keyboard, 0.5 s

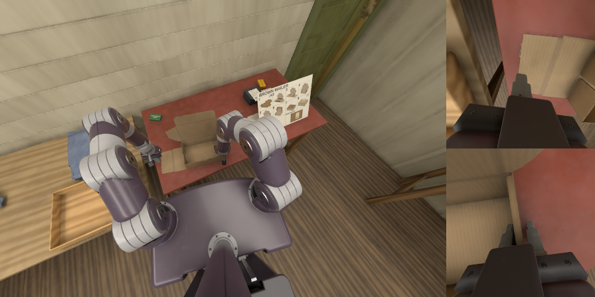R -7 879 465, -3 86 50, 96 -12 26, 26. L -396 843 356, 1 100 -1, 98 -1 20, 0. Base. Camera 904, 0 89 46, 100 0 0

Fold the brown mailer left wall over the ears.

L> a18 f43 s5 q2
